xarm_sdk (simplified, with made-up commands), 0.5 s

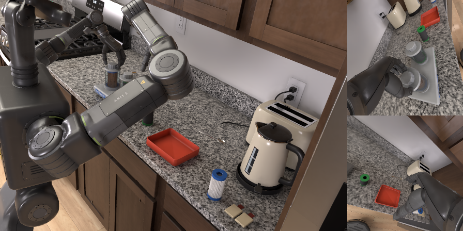R 434 54 1270, 0 0 -100, 100 0 0, 96, tips 15 -12 123, 21 106 124, 4 106 125, -13 107 122, -28 104 102. L 462 539 1085, 0 0 -100, -66 75 0, 53, tips 15 -13 124, 21 -81 125, 4 -81 125, -12 -82 122, -28 -84 109. Base. Camera -110 -849 1702, 50 70 -51, 85 -52 11
right.set_servo_cartesian([433.9, 54.2, 1269.9, -179.8, 0.2, 90.0])
right.set_gripper_position(850)
right.move_thumb(14.9, -12.0, 123.1)
right.move_index(21.1, 105.6, 124.2)
right.move_middle(3.9, 106.3, 125.3)
right.move_ring(-12.6, 106.7, 121.6)
right.move_little(-28.2, 104.3, 102.2)
left.set_servo_cartesian([462.4, 539.1, 1084.9, 179.9, 0.0, -138.3])
left.set_gripper_position(466)
left.move_thumb(15.2, -13.4, 124.2)
left.move_index(21.0, -80.7, 125.1)
left.move_middle(4.1, -81.2, 124.9)
left.move_ring(-12.4, -81.5, 121.6)
left.move_little(-27.5, -83.7, 109.0)
base.move(0.0, 0.0, 0.0)

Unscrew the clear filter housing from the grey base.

right.set_servo_cartesian([433.7, 54.2, 1269.9, -179.8, 0.2, 90.0])
left.set_servo_cartesian([460.3, 537.6, 1085.6, 179.9, -0.1, -137.8])
left.set_gripper_position(302)
left.move_thumb(15.3, -24.1, 124.2)
left.move_index(21.0, -69.4, 125.1)
left.move_middle(4.1, -71.0, 124.9)
left.move_ring(-12.4, -70.1, 121.6)
left.move_little(-27.5, -71.7, 109.0)
